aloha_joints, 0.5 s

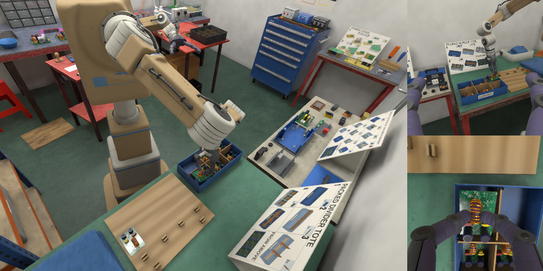R joints 51 63 -83 104 -75 -20 20, 227 -417 107, -17 -5 -98, -31 95 0, 10, tips 0 -13 146, 0 13 146. L joints 24 39 -18 102 -66 31 126, 348 106 386, 0 -100 -7, -100 0 -1, 126, tips 0 75 146, 0 -74 147. Torso joints 675. Base. Camera -58 -823 812, 38 59 -71, 89 -43 12
[0.420, 0.682, -0.322, 1.782, -1.156, 0.546, 2.193, 1.00, 0.000, 0.075, 0.146, 0.000, -0.074, 0.147, 0.889, 1.100, -1.451, 1.812, -1.315, -0.344, 0.353, 0.08, 0.000, -0.013, 0.146, 0.000, 0.013, 0.146, 0.675, 0.000, 0.000, 0.000]

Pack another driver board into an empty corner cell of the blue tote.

[0.419, 0.682, -0.322, 1.781, -1.155, 0.546, 2.192, 1.00, 0.000, 0.075, 0.146, 0.000, -0.074, 0.147, 0.812, 1.039, -1.482, 1.672, -1.186, -0.375, 0.247, 0.00, 0.000, 0.001, 0.139, 0.000, -0.008, 0.136, 0.675, 0.000, 0.000, 0.000]
